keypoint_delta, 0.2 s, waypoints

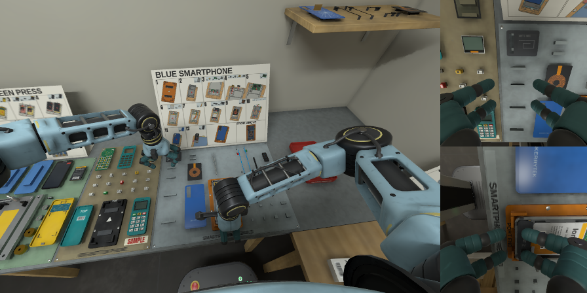R 24 582 152, 0 100 0, -12 0 99, 20, tips 18 -18 109, 19 18 109, -19 18 109, -19 -18 109. L -213 525 357, 0 100 1, 99 0 12, 54, tips 19 35 118, 19 -35 118, -19 -35 118, -19 35 118. Base. Head -8 50. Camera 600, 0 77 64, 100 0 0

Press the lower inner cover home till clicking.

R500508500499501504500501495t500500500i500499500m500500501r500500500 L500500500495501498504501500t500500500i500500500m500500500r500500500 B500500500
